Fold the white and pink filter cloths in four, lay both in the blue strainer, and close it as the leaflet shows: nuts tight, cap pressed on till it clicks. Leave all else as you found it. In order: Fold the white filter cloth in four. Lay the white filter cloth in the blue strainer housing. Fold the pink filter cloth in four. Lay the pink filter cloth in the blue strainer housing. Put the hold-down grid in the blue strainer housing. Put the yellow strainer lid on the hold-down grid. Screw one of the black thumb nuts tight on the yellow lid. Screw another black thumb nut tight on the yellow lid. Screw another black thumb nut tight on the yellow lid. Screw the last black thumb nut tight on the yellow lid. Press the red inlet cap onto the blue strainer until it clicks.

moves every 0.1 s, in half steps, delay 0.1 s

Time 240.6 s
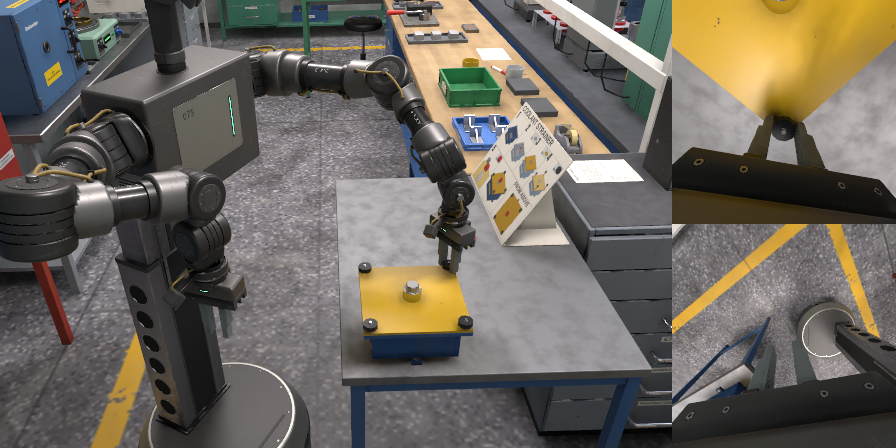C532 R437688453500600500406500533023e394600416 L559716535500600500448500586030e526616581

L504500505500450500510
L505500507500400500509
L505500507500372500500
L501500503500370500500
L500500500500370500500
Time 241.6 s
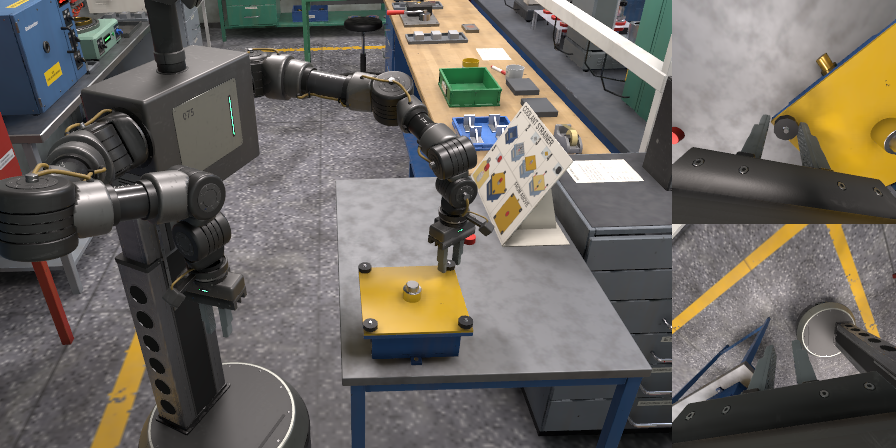C532 R437688454500600500406500533023e394600416 L559716536500600500436500423039e527627584

L500500500500372500500e502498497
L498500499500372500500e498496499
L500498500500374500500e501494498
L498498499499372502500e502498497
L499502502499372502500e500502500
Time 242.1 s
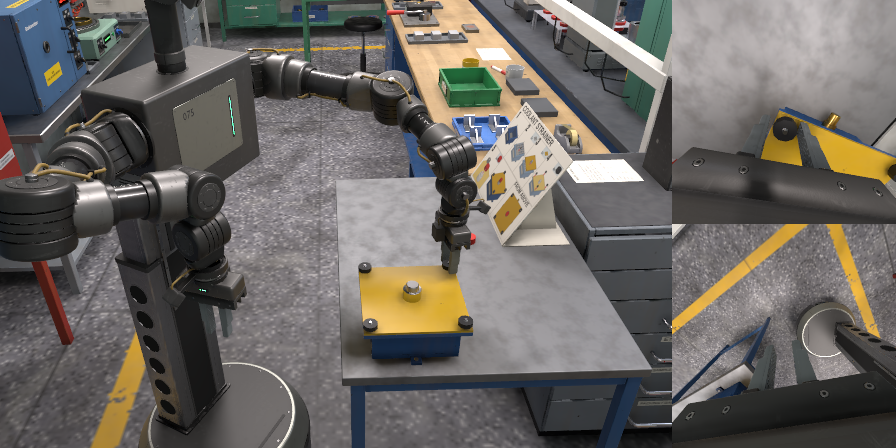C532 R437688454500600500406500533023e394601416 L559716536500600500541500409039e527627584

L500498500500370500500e500500500
L500500500500372500500e500500500
L498500499500372500500e502502497
L500498500500372500500e502500497
L499502502500370500500e501500498
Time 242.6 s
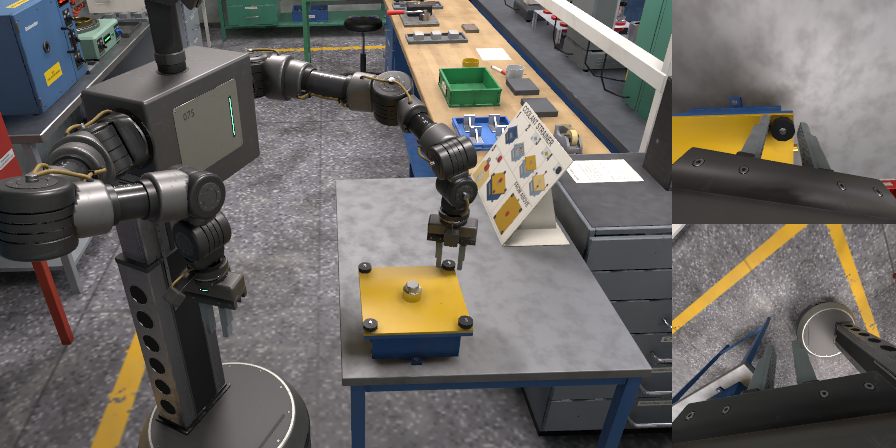C532 R437688454500600500406500533023e394601416 L559716536500600500600500498039e527627584

L500500500500372500500e499498497
L500498500500372500496e499502497
L500500500500372500500e499504497
L499500502500388500463
L502500501500468500500e501492498
